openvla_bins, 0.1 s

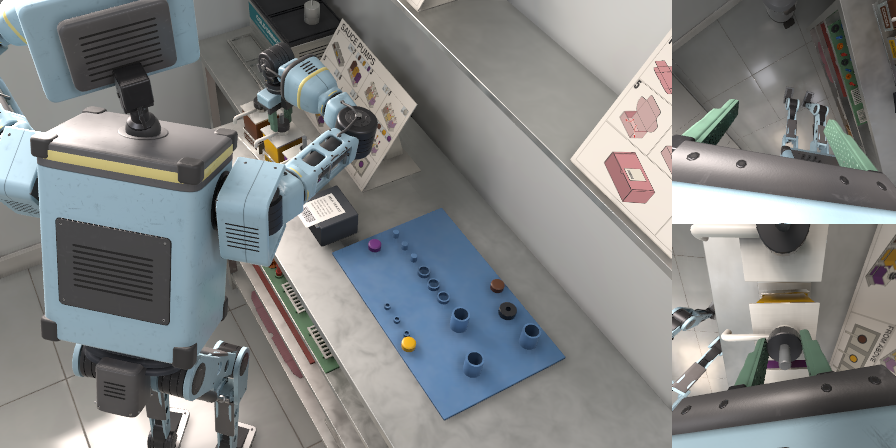R -149 -276 2096, 0 65 76, 69 -55 47, 40. L -575 -360 1839, -1 65 76, 97 18 -14, 110. Base. Camera 1578, 1 -65 -76

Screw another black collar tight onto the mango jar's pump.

128 128 128 128 154 158 82 128 128 128 128 128 128 255 128 128 128
